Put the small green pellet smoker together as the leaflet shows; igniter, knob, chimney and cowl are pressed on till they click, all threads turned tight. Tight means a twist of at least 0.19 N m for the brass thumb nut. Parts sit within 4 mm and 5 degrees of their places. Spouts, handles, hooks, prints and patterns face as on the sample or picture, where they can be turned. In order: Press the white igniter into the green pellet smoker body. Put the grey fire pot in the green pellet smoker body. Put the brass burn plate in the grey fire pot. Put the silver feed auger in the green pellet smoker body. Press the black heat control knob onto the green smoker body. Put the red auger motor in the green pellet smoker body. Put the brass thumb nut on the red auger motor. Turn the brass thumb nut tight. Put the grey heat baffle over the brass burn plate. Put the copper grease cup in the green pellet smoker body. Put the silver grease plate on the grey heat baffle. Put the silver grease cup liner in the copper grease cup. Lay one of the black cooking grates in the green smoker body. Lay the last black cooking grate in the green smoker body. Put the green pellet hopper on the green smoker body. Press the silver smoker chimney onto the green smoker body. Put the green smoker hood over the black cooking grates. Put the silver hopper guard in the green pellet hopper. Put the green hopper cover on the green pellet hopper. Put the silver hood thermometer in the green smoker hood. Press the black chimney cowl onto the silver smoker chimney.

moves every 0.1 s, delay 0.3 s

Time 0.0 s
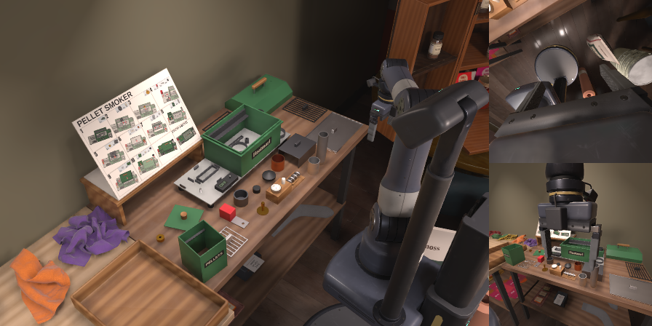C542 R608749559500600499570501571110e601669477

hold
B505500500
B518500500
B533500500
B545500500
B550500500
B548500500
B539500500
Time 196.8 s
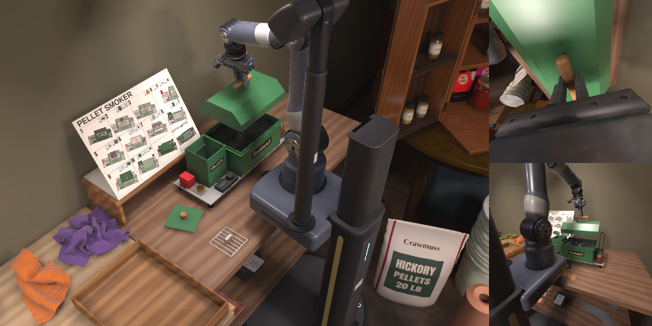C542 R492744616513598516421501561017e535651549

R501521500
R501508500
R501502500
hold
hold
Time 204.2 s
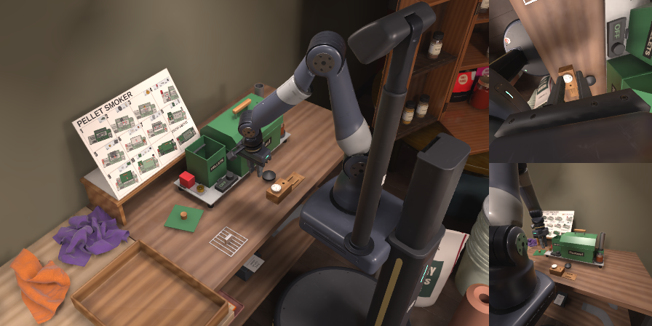C542 R503785543509599510421501561024e547658526

R478533461496500502500
R478532461496500502500
R478531460497500503500
R479527462497500503500
R484519471497500502500
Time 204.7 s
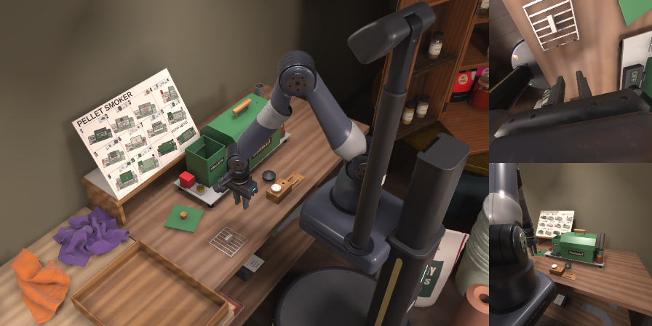C542 R489805520505600504421501561024e525672516

R490510482498500502500
R495504491
hold
hold
hold
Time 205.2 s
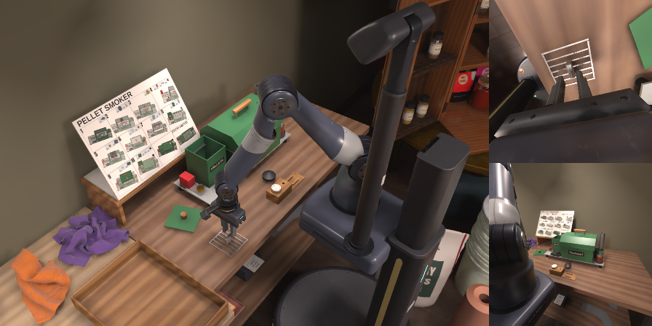C542 R481816505501600501421501561024e517680509

hold
hold
hold
R501499501
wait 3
R500504501
R499509502
R500514501
R501516500500500501500
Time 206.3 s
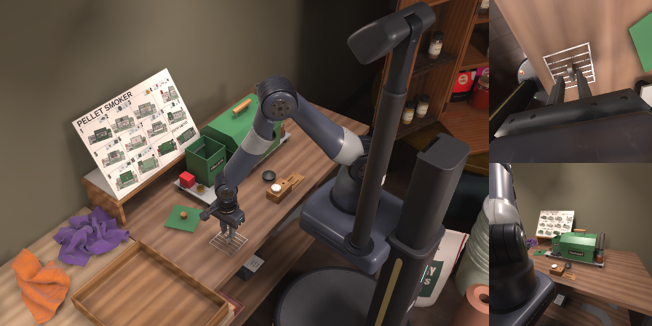C542 R480816504501600500421500561024e517680509

R501514500
R500509501
R500505501
hold
hold
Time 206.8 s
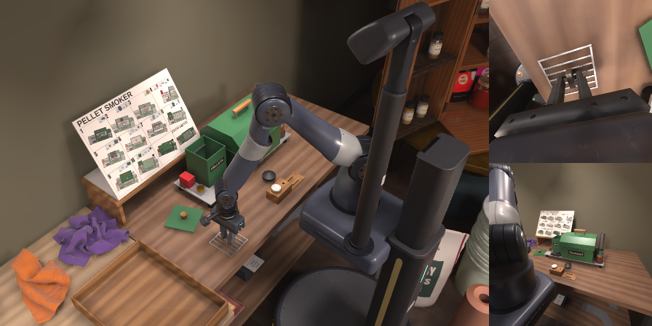C542 R480823505500600500421500561024e512686508

R501499500500500500475
hold
hold
hold
hold
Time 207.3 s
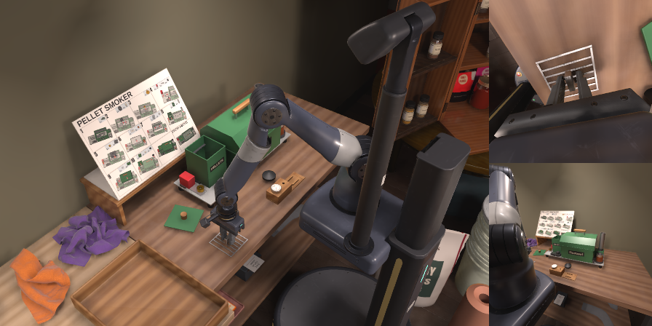C542 R480824505500600500421500561021e512687508

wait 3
R501492501
R500483503
R498469512
R495459523
R492455531
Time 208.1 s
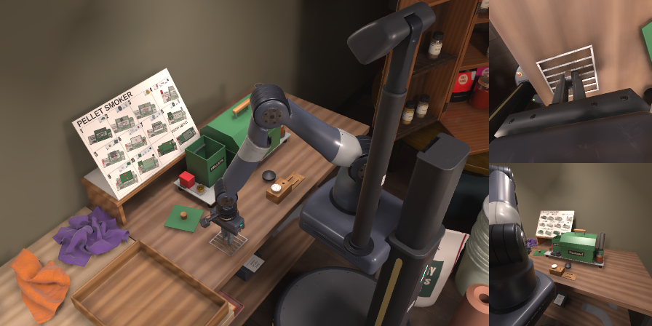C542 R480822505500600500421500561011e514684509

R491459535
R490460536
R490459537
R491460536
R490460536
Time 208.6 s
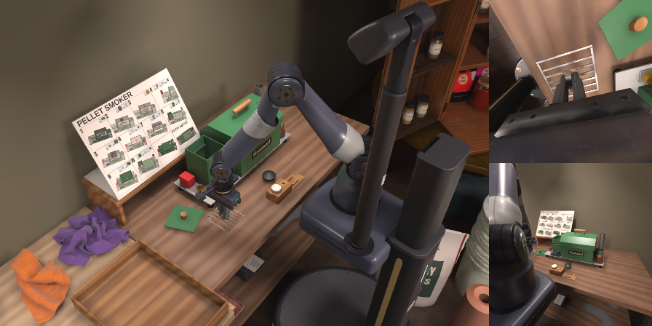C542 R476803517500600500421500561011e524673517

R490460537
R490463540
R488473545
R487485548
R486494551
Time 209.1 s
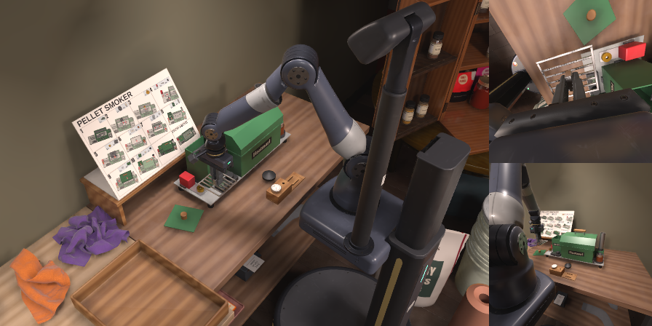C542 R470779539500600500421500561011e534666528

R485499552501500500500
R485505551
R487509548
R491510535
R495508522
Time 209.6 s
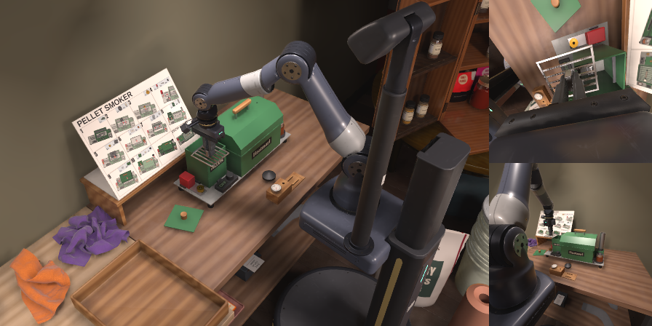C542 R462774567500600500421500561011e529673541

R498505510
hold
hold
hold
hold
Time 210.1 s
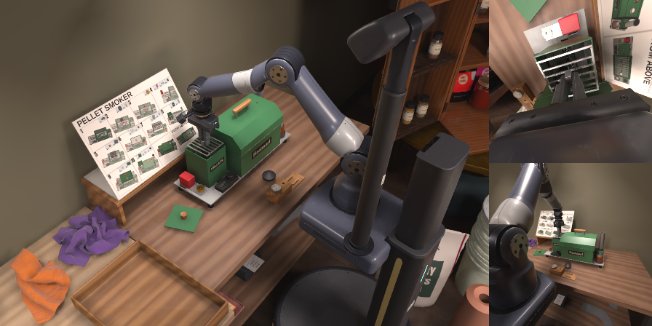C542 R458779580500600500421500561011e525679547

hold
R502498498
hold
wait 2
R501501500
R500503499499500499500
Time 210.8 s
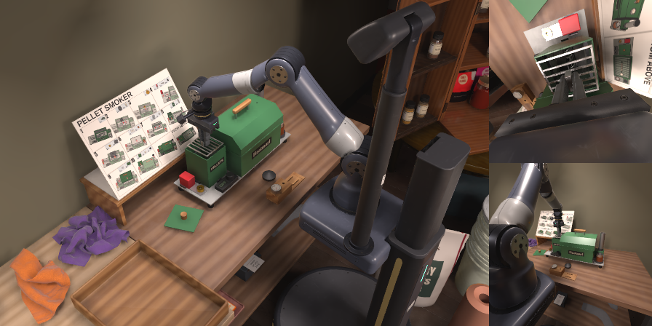C542 R458778580500600500421500561011e525679546

R500504499
R500504500
R501504500
R502504500
hold
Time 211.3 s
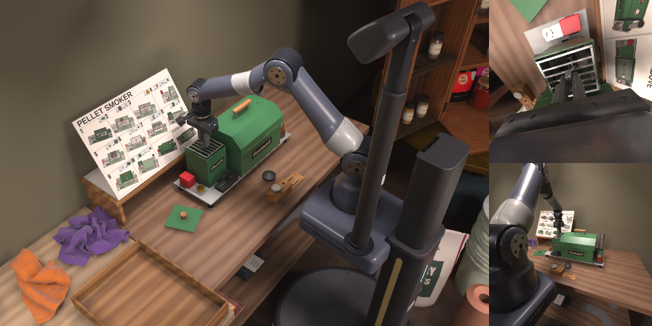C542 R457780580501600499421501561011e524680547

hold
R501499500
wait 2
R501503500
R501507500
R502510500
R502512500
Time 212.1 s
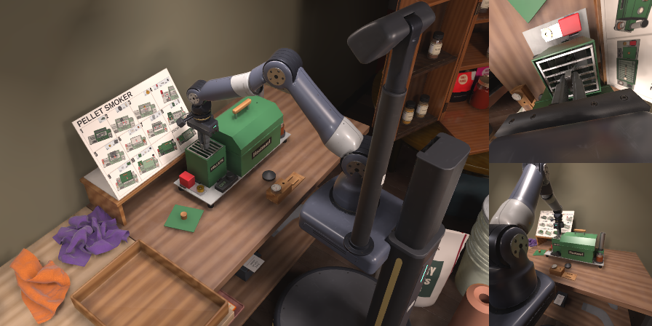C542 R457782580501600499421501561011e523681547

R501512500
R501510500
R501507499
R502505499
R502502500
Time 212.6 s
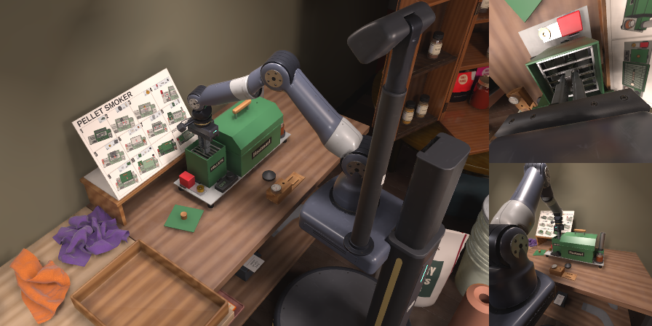C542 R457788580501600499421501561011e521683548

hold
hold
hold
R501500500500500500510
R501500500500500500508
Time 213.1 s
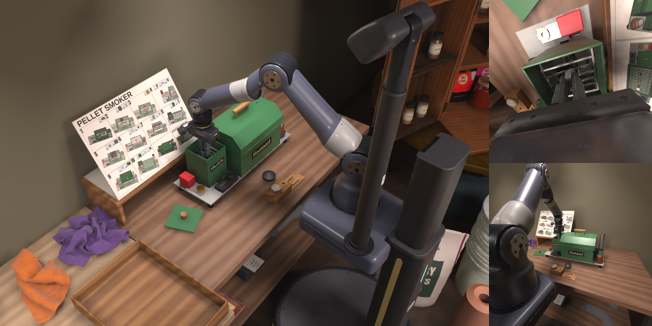C542 R458791580501600499421501561011e520684549

R501499500
hold
hold
hold
R501492500
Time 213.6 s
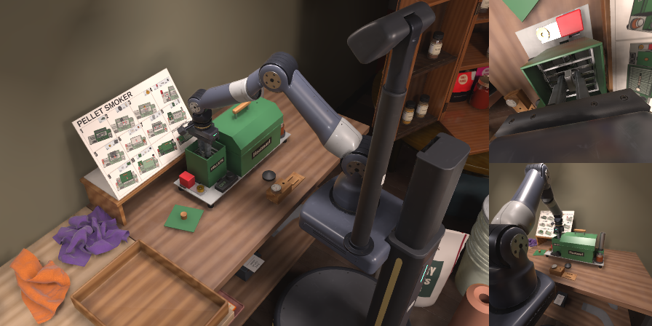C542 R457791580501600499421501561019e520684549

R501484499
R501471496
R499463490500501500518
R493469477
R488483464
R485498456
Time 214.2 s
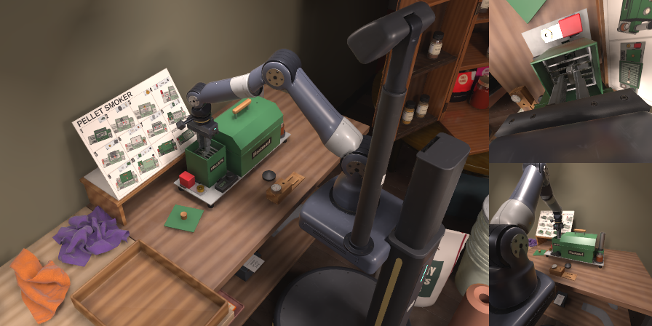C542 R457780578501600499421501561019e524680546

R485509454
R486521458
R488530463
R489534466
R489535465500499501500
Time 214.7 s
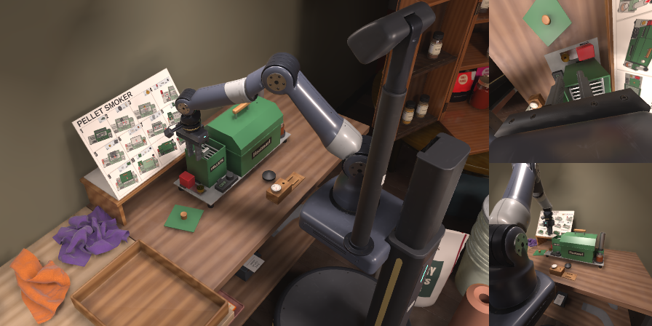C542 R449779558501600500421501562032e521679537

R488536465
R489535467
R491538472
R493539478
R496532487
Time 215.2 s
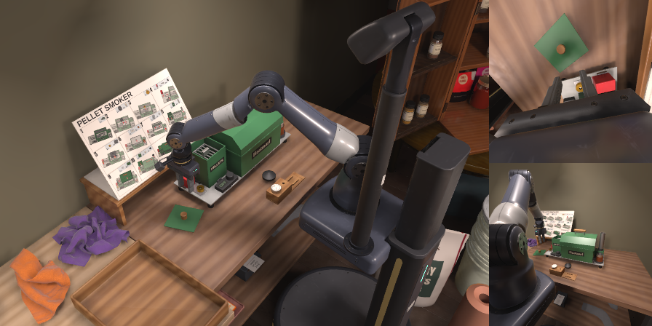C542 R442800537501600500421501561037e509691527

R499520496
R501509500
hold
hold
hold
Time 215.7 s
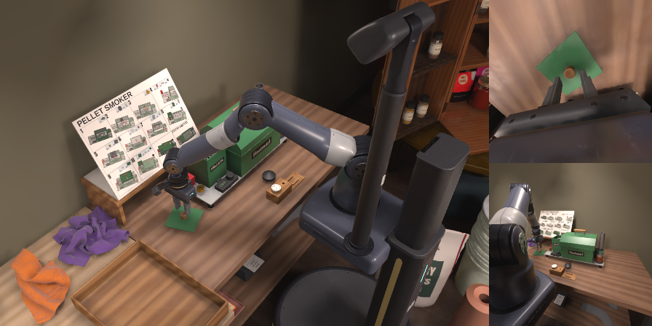C542 R439815531501600500421501561037e503701524

R501499500
hold
R501501499
R500504498
R500509498500500499500
R501513499
R502514500
R501511501
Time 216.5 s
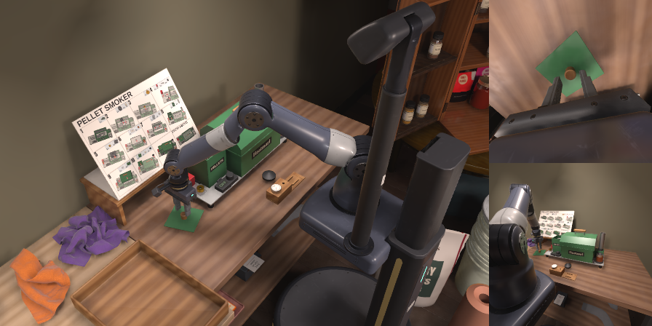C542 R439816530501600500421501561037e503701524

R501507501
R501503500
hold
hold
R501499500500500500463
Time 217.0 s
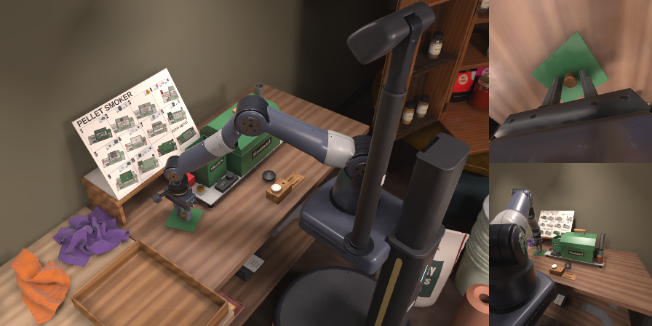C542 R439823530502600500421502561037e501706524

hold
hold
hold
hold
hold
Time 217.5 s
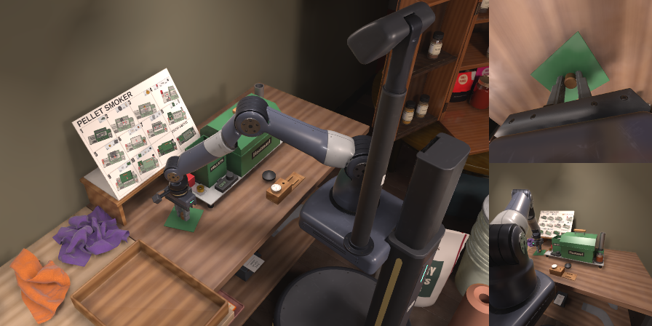C542 R439823530502600500421502561023e500706524

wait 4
R501491500
R502481500
R501465500
R501452500
R502444501
R504444503500501500500
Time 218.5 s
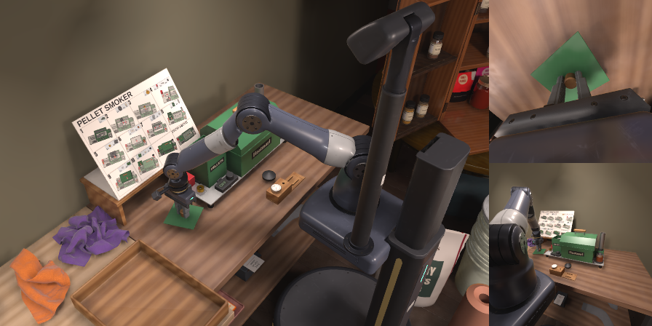C542 R439818530502600500421502561022e502704524

R506447513500503500500
R509451523500505500500
R512457530500507500500
R514460534500508500500
R516467541500509500500
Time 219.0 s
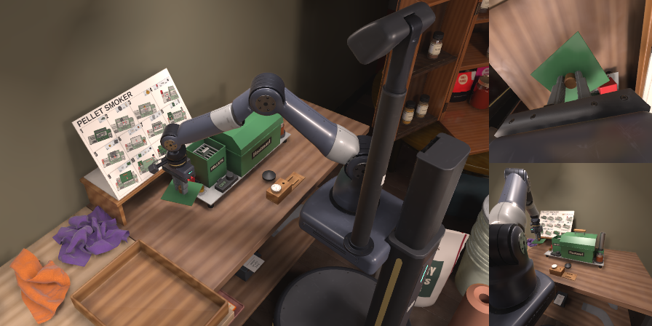C542 R441789534502600500423501563022e511688525

R517477545500509500500
R518487548500510499500
R519496550500511500500
R519504550500511500500
R518509546501510500500
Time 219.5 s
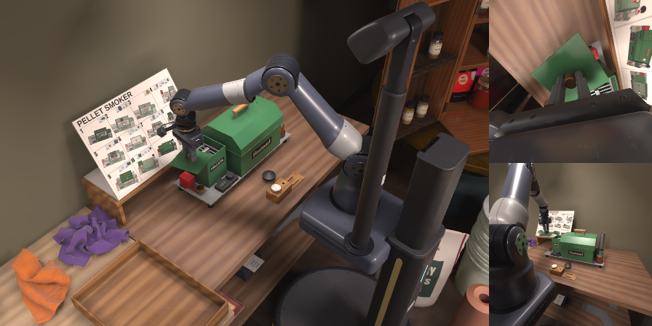C542 R448772555502600499434502575022e521678533

R514510534501508500500
R509508520500505500500
R505504509
hold
hold
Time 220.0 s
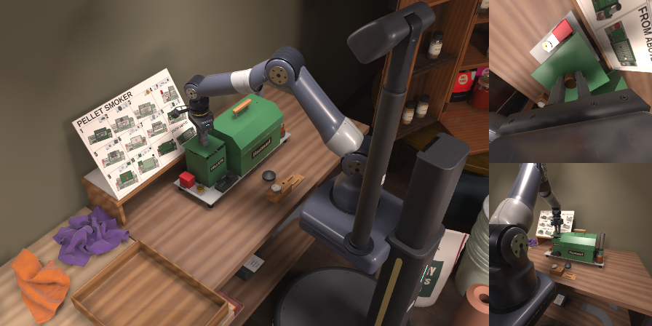C542 R457776578502600499449502586022e524679546

hold
R501501499
R500503499501501500500
R500504499
R501505499
R502505500
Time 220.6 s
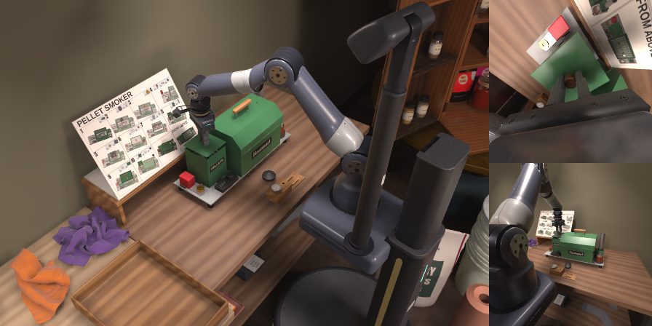C542 R457777579502600499449502586022e524680546

R502504500
R501502500500500500500
R501500500
hold
hold
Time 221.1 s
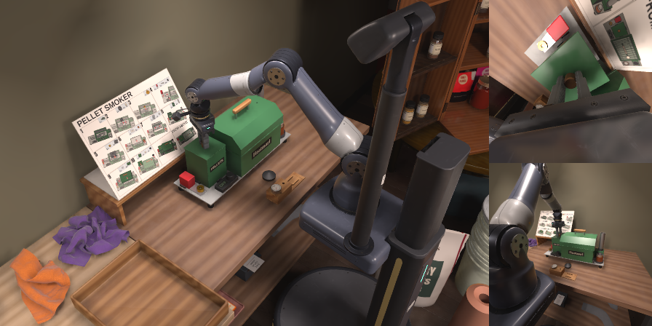C542 R457780579502600500450501587022e523681547

R502499500500500500510
R502499500500500500508
hold
hold
hold
hold
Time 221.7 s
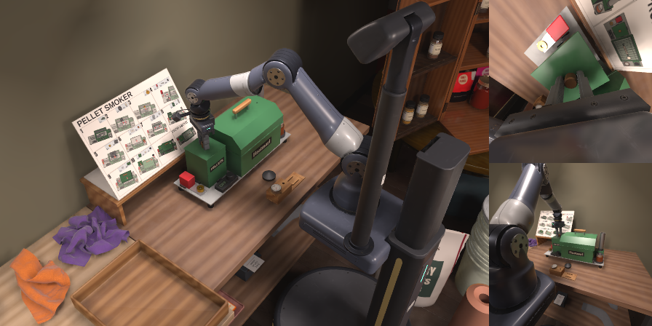C542 R457781579502600500450502586030e523681547

R501491500
R502481499
R508469497500500499500
R516462495501501499522
R532471490502502498500
R546487485502502497500
R553496483502503496500
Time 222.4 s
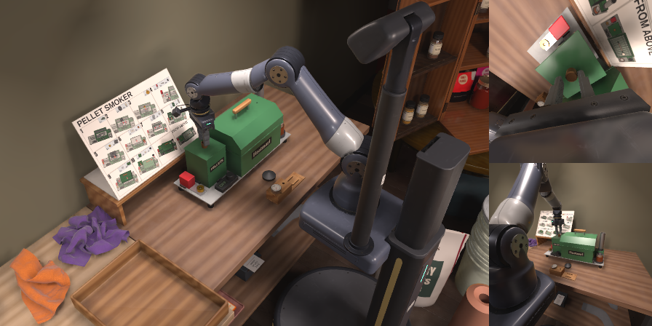C542 R459771578503600500450502587030e528675544

R554499483502503496500
R555502482502503496500
R554507483502503496500
R549519484502503496500
R544530486502503496500
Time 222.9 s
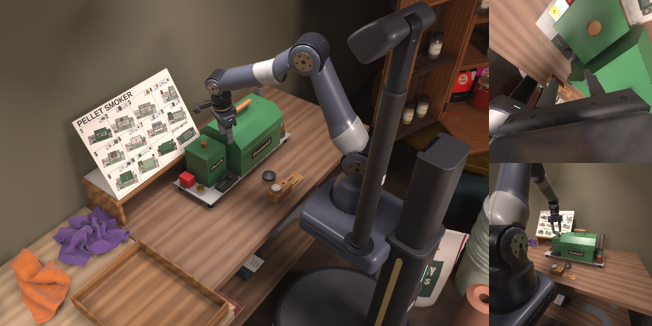C542 R481765571508600503454501589052e542663537

R542537487501503496500
R539538487501502496500
R538539487501502497500
R536541488501502497500
R527545492
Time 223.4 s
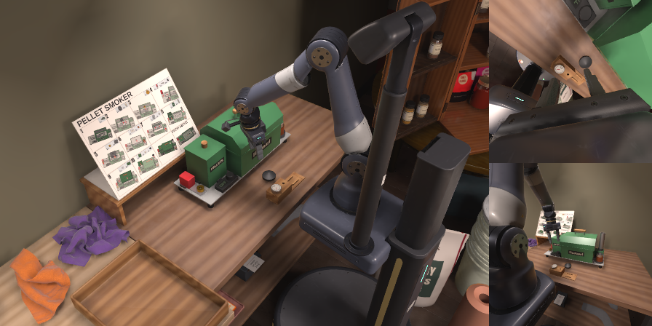C542 R509780561516598506459501591052e550658533

R517547495501501499500
R508537498
R502523499
R501510500
hold
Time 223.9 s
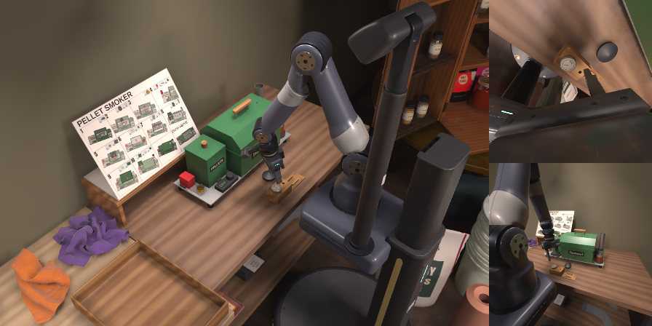C542 R523803556521598508462501592052e536667540

hold
hold
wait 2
R500500501
hold
hold
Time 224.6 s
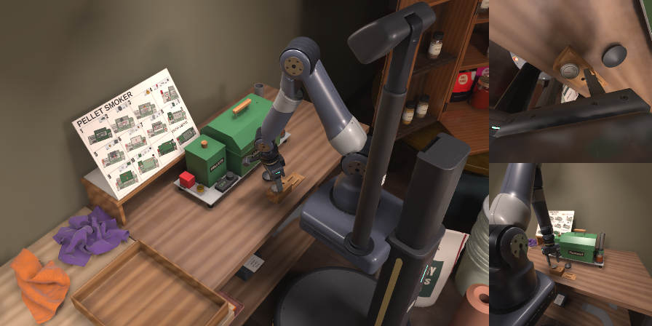C542 R523808556520598508462500592052e534669541

hold
R501506499
R501512499
R500513500
R500511500
R500506500
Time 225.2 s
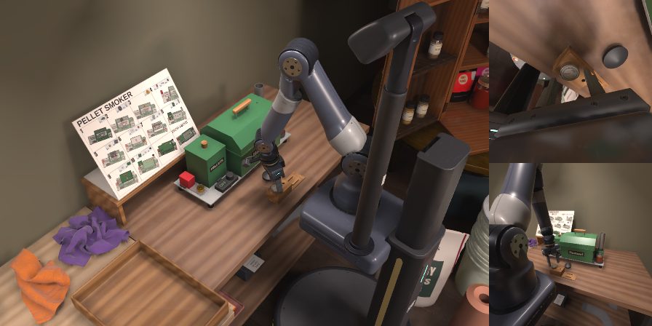C542 R523810556520598508462500592052e532671542

R501502500
hold
R501499500499500500460
R501499500499500500460
R501500501500500500460
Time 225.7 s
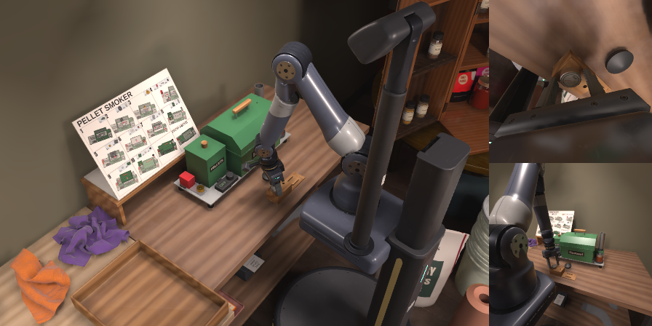C542 R523814556520598508462500592052e529674543

R501500500500500500490
R501500500500500500490
R501500500500500500490
R501500500500500500490
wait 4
R501493500
R501483501
R501467501
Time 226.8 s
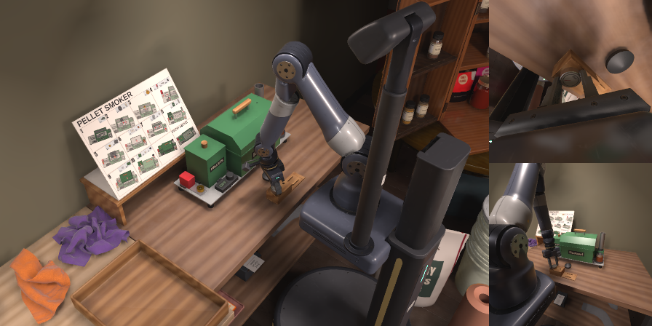C542 R523813556520598507462501592038e529674543

R500454504
R498450514
R496452525
R494456533
R493460535
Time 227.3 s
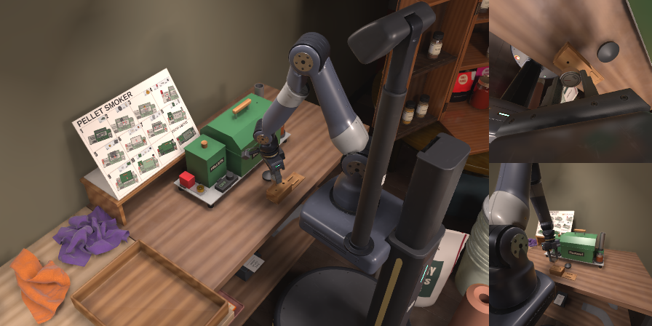C542 R523795559520598507462501592038e545662537

R492461536
R492460537
R493461537
R493461537
R492463539
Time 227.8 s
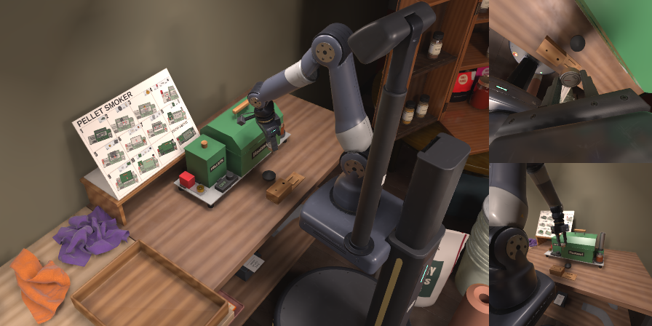C542 R518772578520598506462502592038e557657537

R491467541
R490479546
R490491550
R489497553
R488499552
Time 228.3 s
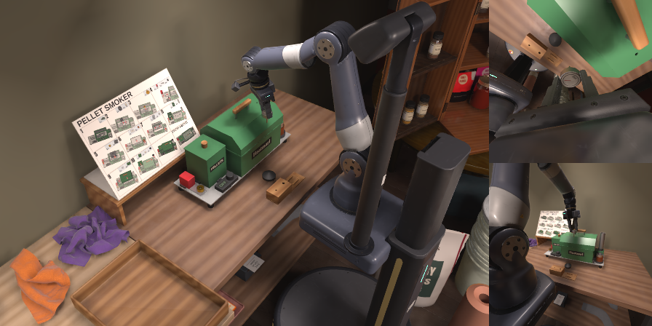C542 R513755600520598506462502592038e556659544

R488501551501499500500
R490504549
R493509536
R496513521
R499509508
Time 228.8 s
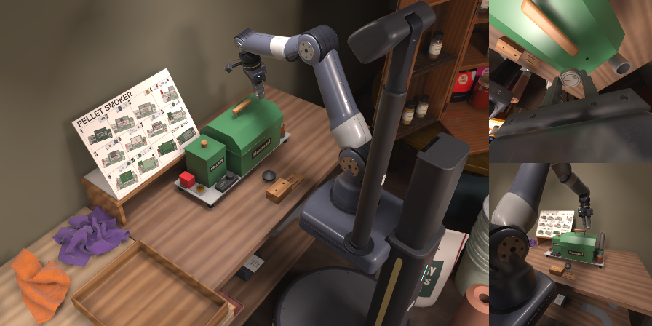C542 R507755628520598506461502592038e547671562

hold
R501499499
hold
hold
hold
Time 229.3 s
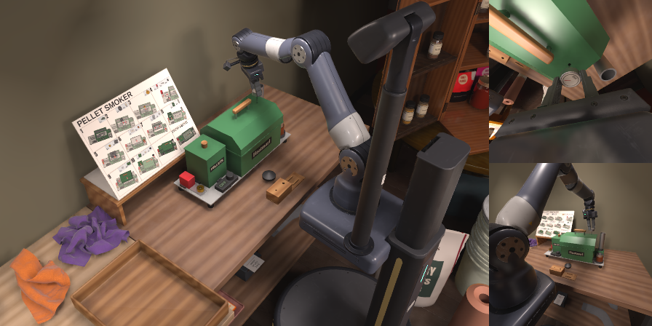C542 R506759634520598507461501592038e545676567

hold
R501499498
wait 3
R501500501
R502502501
R502504501
R501505500
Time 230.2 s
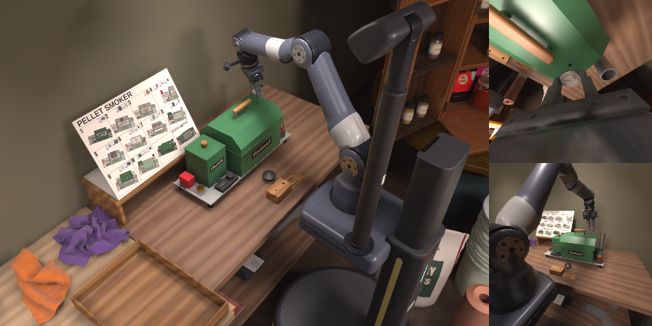C542 R506759634520598507461501592038e545675566

R501505499
R501504499
R501502499
hold
hold
